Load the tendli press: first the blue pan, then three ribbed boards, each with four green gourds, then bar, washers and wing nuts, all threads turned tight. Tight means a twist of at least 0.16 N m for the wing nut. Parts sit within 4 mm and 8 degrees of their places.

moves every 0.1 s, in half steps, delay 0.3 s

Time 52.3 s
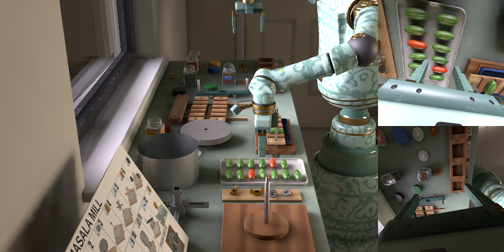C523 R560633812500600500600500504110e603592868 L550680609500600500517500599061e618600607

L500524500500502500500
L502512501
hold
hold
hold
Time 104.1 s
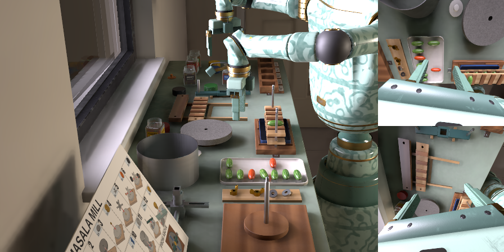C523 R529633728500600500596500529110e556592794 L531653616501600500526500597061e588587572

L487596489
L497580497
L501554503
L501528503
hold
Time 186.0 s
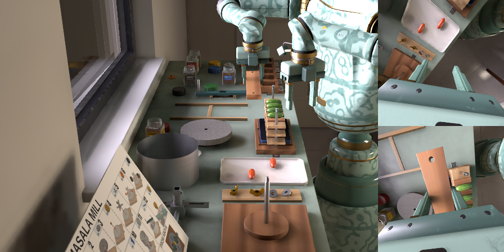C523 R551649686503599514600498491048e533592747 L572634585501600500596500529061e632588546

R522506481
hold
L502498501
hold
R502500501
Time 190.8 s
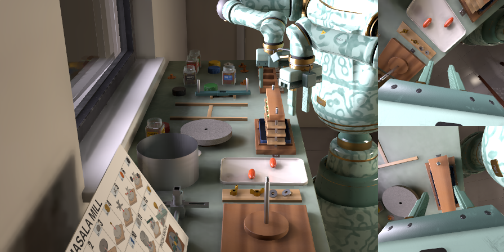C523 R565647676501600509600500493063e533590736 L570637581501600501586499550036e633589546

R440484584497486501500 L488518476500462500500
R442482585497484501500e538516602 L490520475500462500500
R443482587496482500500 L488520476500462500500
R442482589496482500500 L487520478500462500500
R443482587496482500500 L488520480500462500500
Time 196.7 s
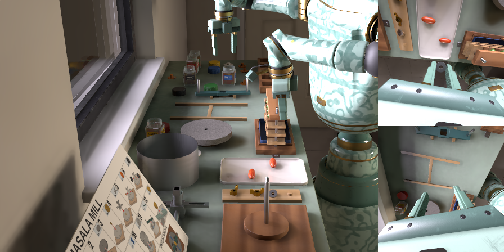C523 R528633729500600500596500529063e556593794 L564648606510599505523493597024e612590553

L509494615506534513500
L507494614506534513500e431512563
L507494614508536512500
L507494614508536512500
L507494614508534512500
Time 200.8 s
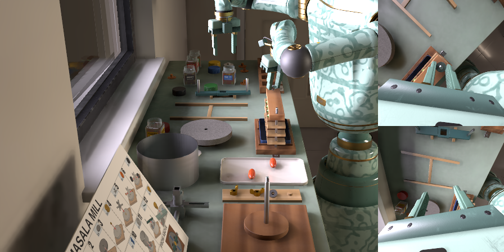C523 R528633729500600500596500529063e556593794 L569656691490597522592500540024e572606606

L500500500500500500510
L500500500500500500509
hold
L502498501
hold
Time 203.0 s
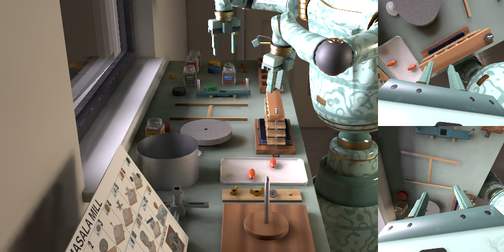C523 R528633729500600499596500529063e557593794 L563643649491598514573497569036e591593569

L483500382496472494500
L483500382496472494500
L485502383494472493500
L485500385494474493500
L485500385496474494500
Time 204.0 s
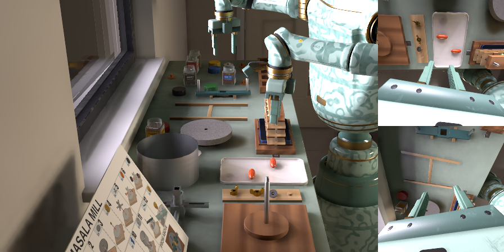C523 R528633729500600499596500529063e556593794 L554644584497600504529497596036e621591549

L492602458
L496612481
L498608495
L499588502499500502500
L499560504
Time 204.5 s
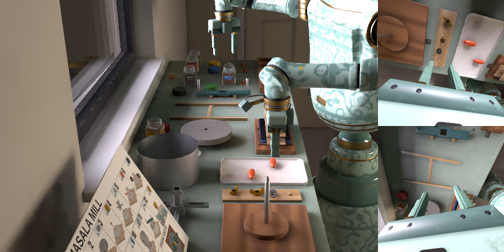C523 R528633729500600500596500529063e556593794 L552661563501600501511499599036e623598549

L499530504
hold
L501500503
hold
hold
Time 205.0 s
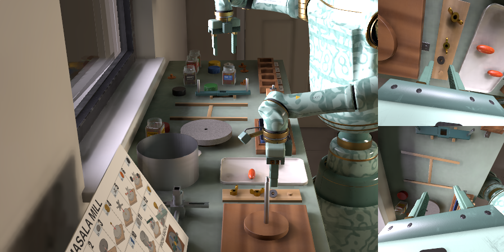C523 R528633729500600500596500529063e556593794 L551680562500600501512499599036e621607551

hold
L500500500501494498500
L500500500501486496500
L502500501502476494500
L502500501503468493500
L502500501505464493500
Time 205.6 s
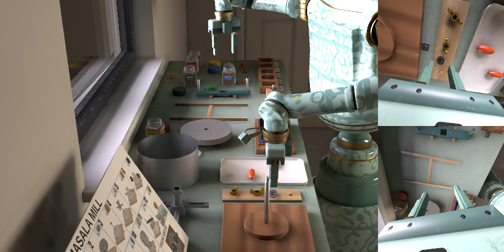C523 R528633729500600500596500529063e556593794 L551680563500600501510499599036e621607551

L502498501505462493500
L503498499505462493500
L501498498505462491500
L500500500505462491500
L502500501504462491500
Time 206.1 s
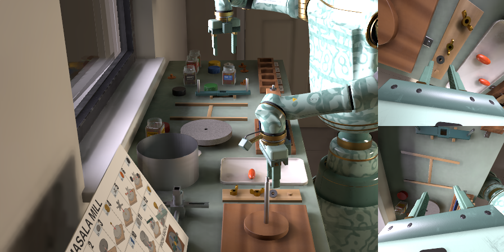C523 R528633729500600500596500529063e556593794 L552681563505600504482497598036e619607551

L502500501503464493500
L502500501505464493500
L502498501505462491500
L500498500505462491500
L499498502503462493500
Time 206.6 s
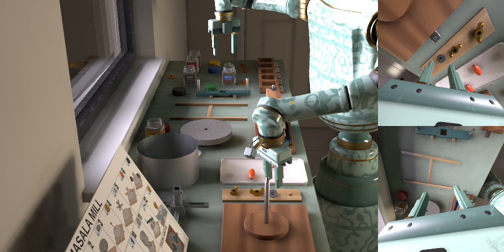C523 R528633729500600500596500529063e556593794 L552681562510599511449496586036e616606552

L499500502503464493500
L500500500505464491500
L500500500505466491500
L502498501504472495500
L502498501501480496500
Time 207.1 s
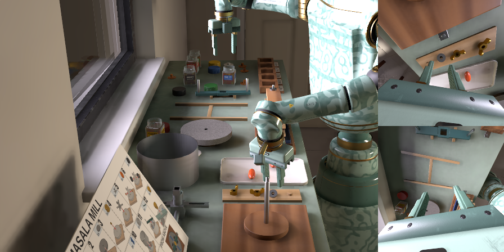C523 R528633729500600500596500529063e556593794 L552680563512598518423498564036e615606553

hold
hold
hold
L500514500
L500528500
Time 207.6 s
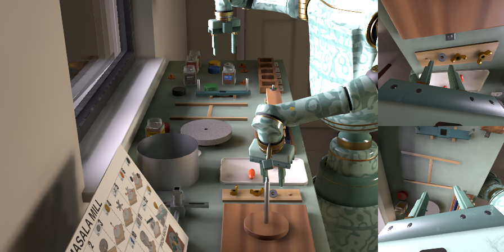C523 R528633729500600500596500529063e556593794 L552680563512596523411500545036e615606553

L500536500
L500534500
L500528500
L501530498500498500500
L498520499
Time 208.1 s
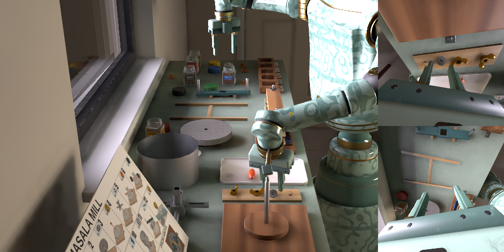C523 R528633729500600500596500529063e556593794 L552685563512596523411500546036e614608554

hold
hold
hold
L500500500500500500481
hold
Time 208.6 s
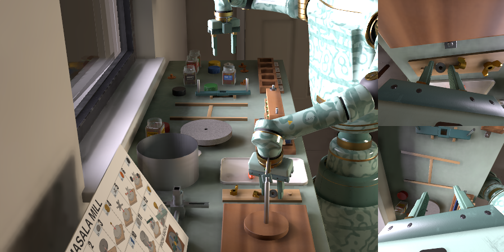C523 R528634729500600500596500529063e556593794 L552690563512596524411500545036e613611555

hold
hold
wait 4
L501480498500500500490
L503458499
L502428501
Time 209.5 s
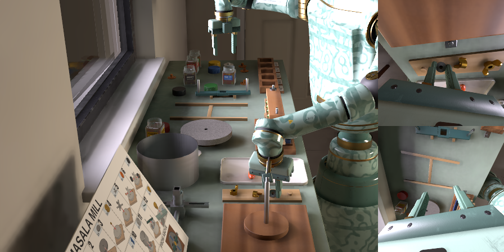C523 R528633729500600500596500529063e556593794 L552690563512596524411500545023e613611555

L501406503
L502392501
L503390503
L505392510
L506398524500506500500
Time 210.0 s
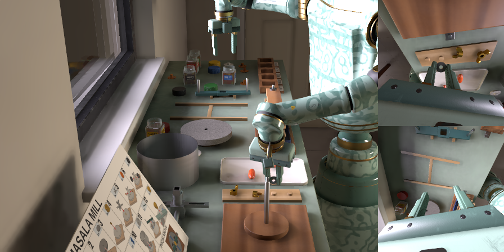C523 R528633729500600500596500529063e556593794 L552677563511597523411500545022e616604552

L510420553495526509500e511460494
L515448579491548518500
L519472595489556522500
L518486603489556522500
L516494607491556522500
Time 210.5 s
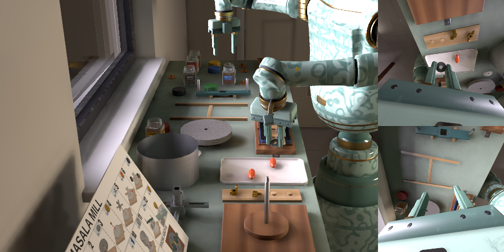C523 R528633729500600500596500529063e556593794 L553651568510597521414498551022e619593550

L516494607491556522500
L516494607491556522500
L516494607489554522500
L516492607489554522500
L516492607492554521500
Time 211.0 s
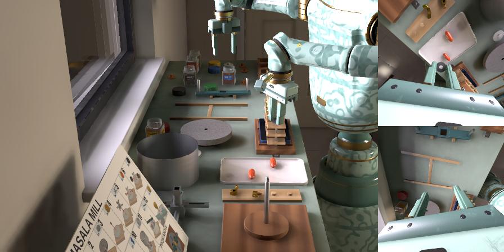C523 R528633729500600500596500529063e556593794 L557647594498600509451491587022e619592550

L517492605492554521500
L518494599492552521500
L512494580494540517500
L509496555496526511500
L504498527498514506500
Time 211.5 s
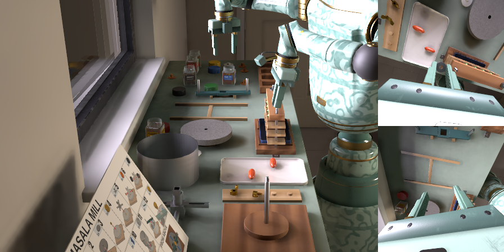C523 R528633729500600500596500529063e556593794 L561645622482598505500495600022e606592556

hold
hold
hold
L503508499
L503518499
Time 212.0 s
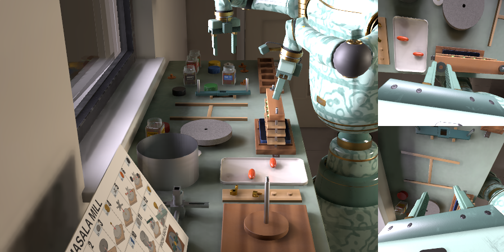C523 R528633729500600500596500529063e556593794 L563644635474596506523500597022e598592562

L505526498499500497500
L503528497
L503526499
L502522501
L502512501
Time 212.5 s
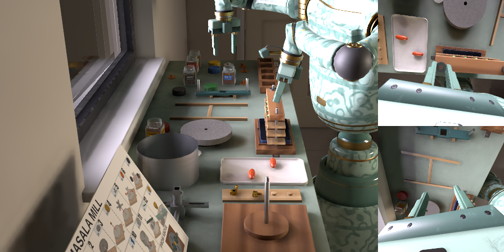C523 R528633729500600500596500529063e556593794 L563648635475597506523500597022e598594562

hold
hold
L502502501
L500506500
L500510500
L502508501
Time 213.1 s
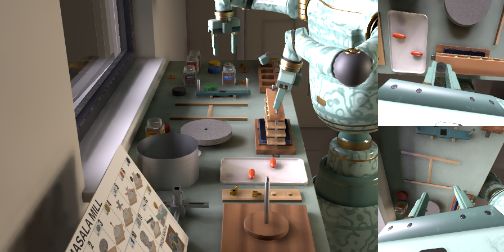C523 R528633729500600500596500529063e556593794 L563652634476597506523500597022e598598562

L502504501
L500502500
hold
hold
L500504500
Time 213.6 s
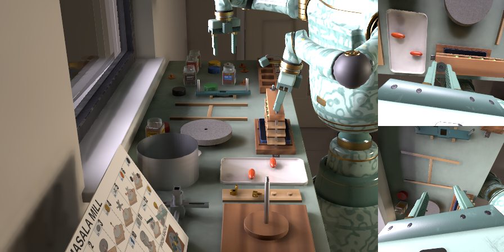C523 R528633729500600500596500529063e556593794 L564654634476597506523500597022e598599562

L500510500
L500512500
L500510500499500502500
L501506498
hold
hold
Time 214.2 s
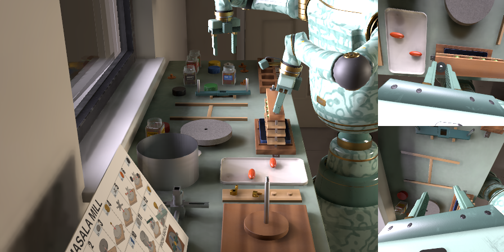C523 R528633729500600500596500529063e556593794 L563656635476597506523500597022e599600562

L500500500
L500500500500500500511
hold
hold
hold
hold
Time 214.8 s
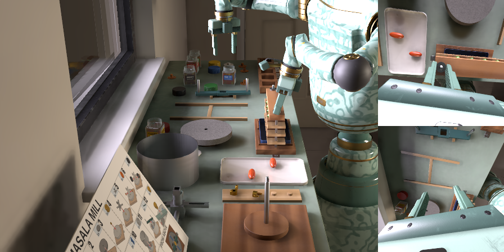C523 R528633729500600500596500529063e556593794 L563657634475597505523500597026e599601562

hold
L502482501
L502460501500500500519
L500430496
L492416486
L476436456498506495500e524468482
L458470426495512492500
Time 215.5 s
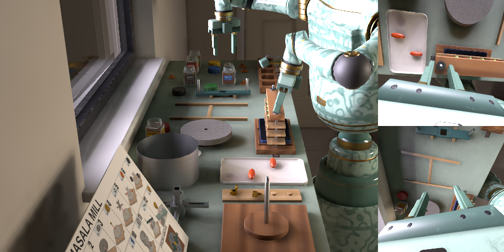C523 R528633729500600500596500529063e556593794 L563655634475597505523500597033e598598562

L448492407495516490500
L446498406497516490500
L448500407495514490500
L446500406495514492500
L446500406495514492500
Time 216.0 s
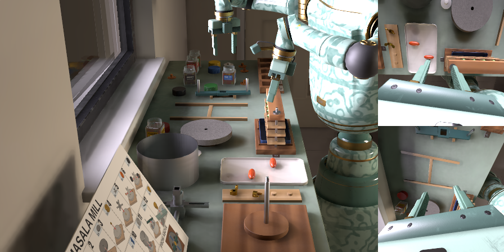C523 R528634729500600500596500529063e556593794 L556640621480598505530501595052e605592557

L445500404495514492500
L447500404494514493500
L446504406494514493500
L446514406493516491500
L448526411493516491500
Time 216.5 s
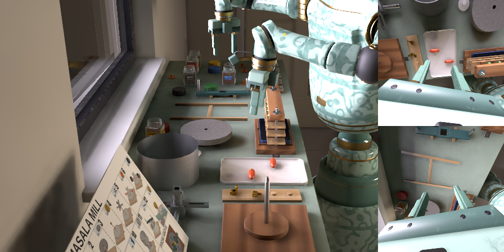C523 R528633729500600500596500529063e556593794 L542640596490599504542500591052e608594555

L455550423495514492500
L462574436495508496500
L475594458496504499500
L485604479
L492608493
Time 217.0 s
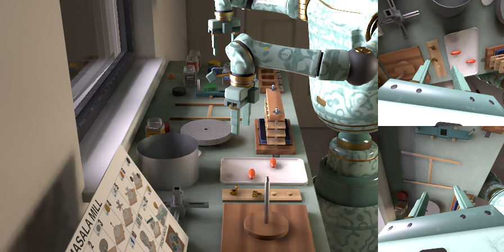C523 R528633729500600500596500529063e556593794 L529646573499600502554499584052e601597560

L496602499
L499580502
L501556503
L501528503
L500510500
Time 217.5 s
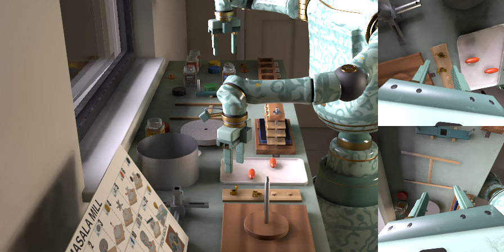C523 R528633729500600500596500529063e556593794 L525669567501600501556499583052e597610565

hold
hold
L501512503
L499528502
L499536502
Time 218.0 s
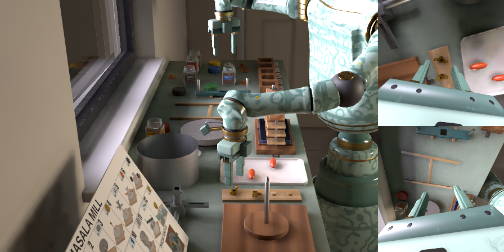C523 R528633729500600500596500529063e556593794 L525680567500600500556500583052e597614567

L500536500
L502528501
L502522501
L500510500
hold
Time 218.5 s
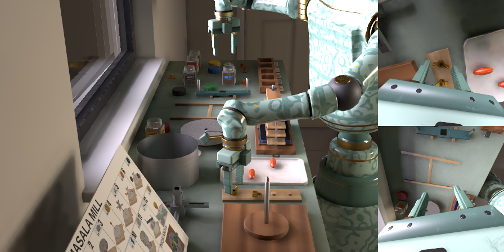C523 R528634729500600500596500529063e556593794 L525687567500600500556500583052e596617569

hold
L500498500500498500481
hold
hold
L502500501
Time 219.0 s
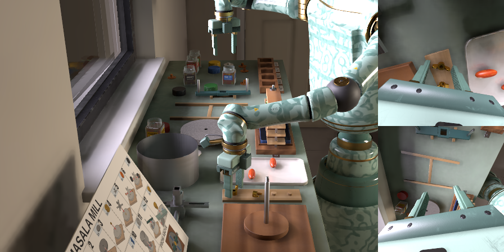C523 R528633729500600500596500529063e556593794 L525689567500600500556500583050e596618570

L502500501500500500491
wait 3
L502480501
L502454501
L500422500
L503400499
L502386501500502500500
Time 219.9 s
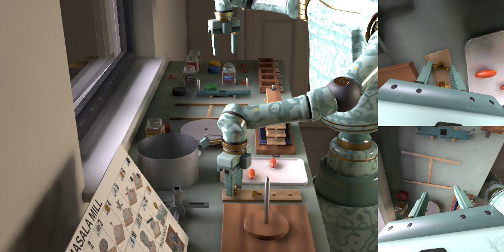C523 R528634729500600500596500529063e556593794 L525688567500600500555500583041e596618569

L503382503
L506386517500496500500e501438485
L514396535501490498500
L526426566501474498500
L536458591501456498500
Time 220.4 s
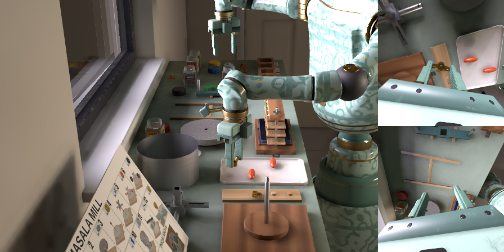C523 R528633729500600500596500529063e556593794 L525663567500600500556500583041e598607564

L540482608503450499500
L540492612503450499500
L542496613503450499500
L542496613503452497500
L542496613503452497500
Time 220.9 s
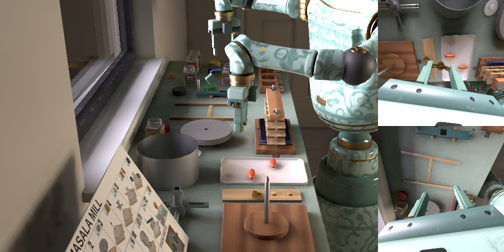C523 R528634729500600500596500529063e556593794 L531647585499600499531501595041e600596560

L542496613503452499500
L542496613503450499500
L542496613501450498500
L542496613501452498500
L542496613503452499500
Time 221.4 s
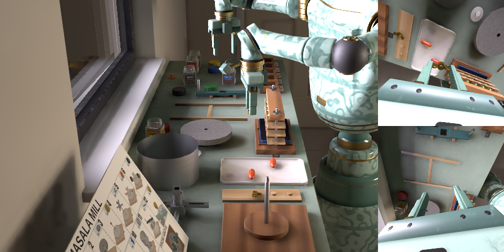C523 R528633729500600500596500529063e556593794 L540646611500600500493500600041e595590564

L543496611503452499500
L543496611503452499500e456472571
L541494610500452500500
L541496610500452500500
L543494611503452499500e471450598
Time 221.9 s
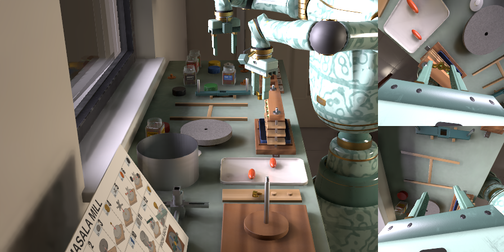C523 R528633729500600500596500529063e556593794 L552645642500600500447500585041e584580578

L545496612503452499500e483432609
L543494611501454498500e502406627
L539496605501456498500e527388646
L530496582502464501500e542404630
L521498557502474501500e538438590
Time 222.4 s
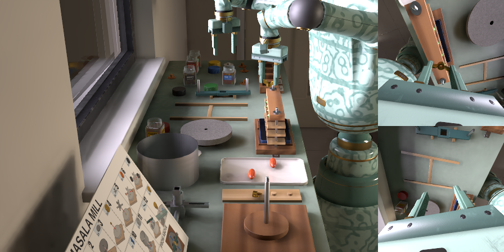C523 R528633729500600500596500529063e556593794 L563644671500600499416500554041e576568603

L511498528502486501500e521474547
L503498510e507492516
Le502498501
hold
L500500500
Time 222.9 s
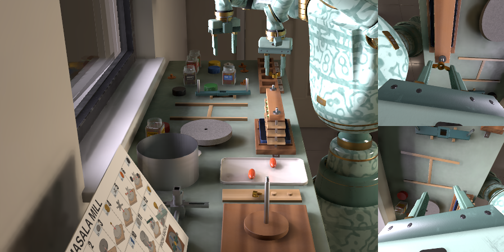C523 R529633729500600500596500529063e556593794 L569644689500600499404500529041e583548630

L497510503
L495520507
L495524507
L499524504
L500514500
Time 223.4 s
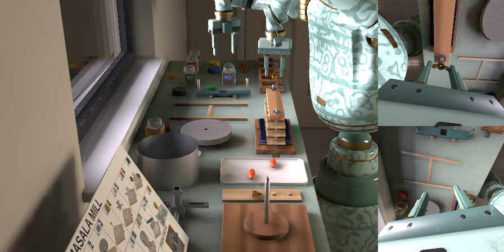C523 R528633729500600500596500529063e556593794 L569645690500600500404500529041e583549631

hold
hold
hold
L502506501
L502514501
L501518498498500499500
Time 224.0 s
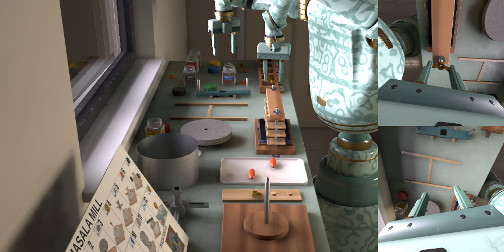C523 R528633729500600500596500529063e556593794 L568649691500600500404500529041e581552633

L501516498
L501512498
L501512498
hold
hold
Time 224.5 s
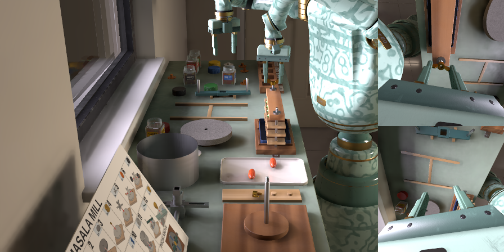C523 R528633729500600499596500529063e556593794 L568651691500600499404500529041e581553634

L501508496500548500500
L500508496500594500500
L499506497502616501500
L498500499502618501500
L498498499501618503500
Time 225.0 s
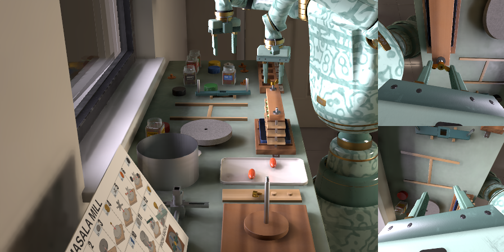C523 R529633729500600499596500529063e556593794 L568652691500600499408500540041e580554633

L498498499501616503500
L496498499502616501500
L496498500502618501500
L496498500501618503500
L496498500501618503500
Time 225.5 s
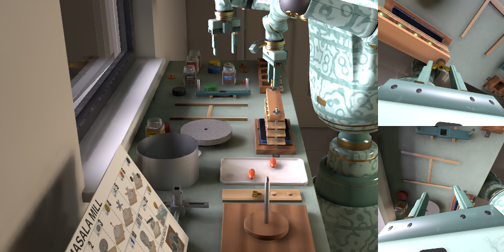C523 R528633729500600499596500529063e556593794 L569653690499600499490501599041e573567625

L496498499501616503500
L496498499501616503500
L496498499501618503500
L496498500501618503500
L494498500501618503500
